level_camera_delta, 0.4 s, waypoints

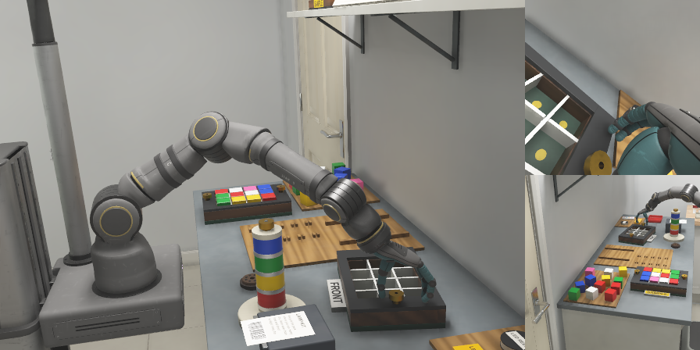R 229 513 907, 0 100 0, 98 0 -20, 64, tips 12 0 104, 18 77 106, 4 77 106. Base. Camera 1493, -2 28 96, 100 7 0

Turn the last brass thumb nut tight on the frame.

R489500503500500500499t501502500i500499500m500499500 B500500500
